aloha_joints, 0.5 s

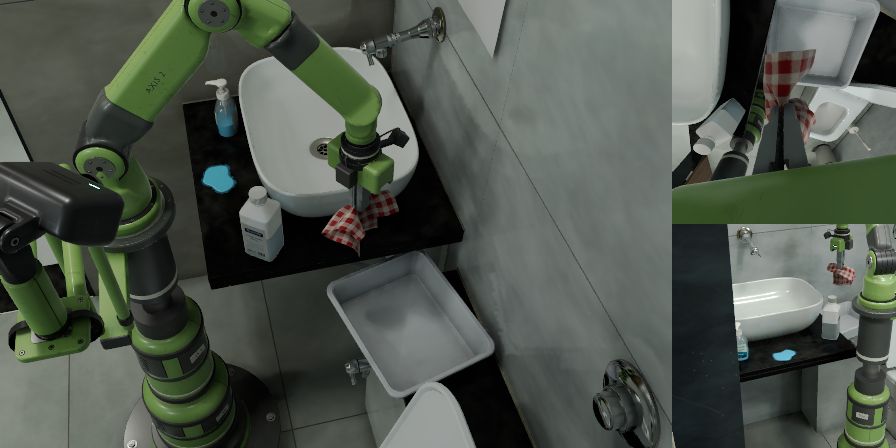R joints 10 34 105 -12 46 -56, 399 -71 913, 1 0 -100, 57 -82 1, 4. Camera 173 -875 1847, 14 63 -76, 97 -23 -1
[0.173, 0.601, 1.840, -0.215, 0.809, -0.986, 0.03]

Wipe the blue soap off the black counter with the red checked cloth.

[-0.072, 0.335, 2.170, -0.188, 0.736, -0.657, 0.06]
